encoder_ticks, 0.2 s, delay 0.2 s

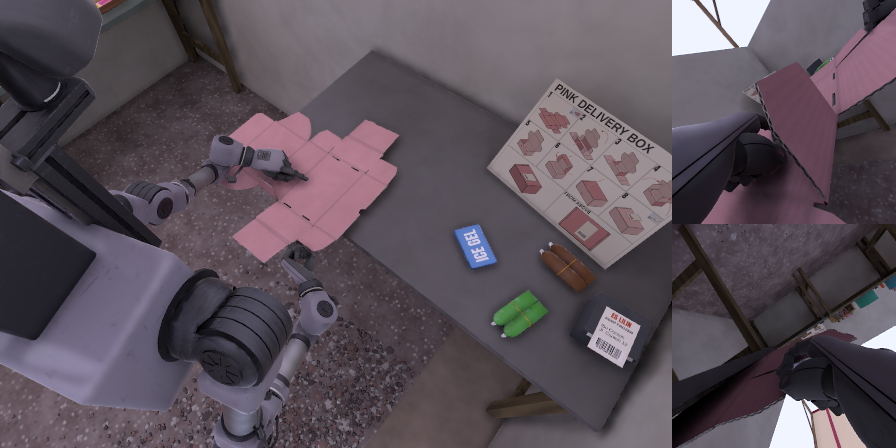R joints -29 -4 93 -71 45 -56, 375 -105 859, 98 11 17, -5 94 -34, 0, tips 33 78 94, 27 113 121, 5 40 64, -11 37 59, -27 36 54. L joints 35 3 25 -104 66 63, 580 58 781, 16 -43 -89, -20 87 -46, 0, tips 32 -83 89, 27 -113 120, 5 -40 64, -11 -37 59, -27 -36 54. Torso joints 483. Base. Camera -4 -402 1810, 41 22 -88, 36 -93 -6
1714,1999,3102,1235,2563,1407,0,33,78,94,27,113,121,5,40,64,-11,37,59,-27,36,54,2442,2078,2327,861,2803,2761,0,32,-83,89,27,-113,120,5,-40,64,-11,-37,59,-27,-36,54,483,0,0,2048

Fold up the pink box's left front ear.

1755,2006,3118,1287,2554,1417,0,33,77,95,27,110,122,5,41,64,-11,37,59,-27,36,54,2439,2076,2322,854,2796,2753,0,32,-74,99,26,-106,123,5,-40,64,-11,-37,59,-27,-36,54,482,0,0,2048
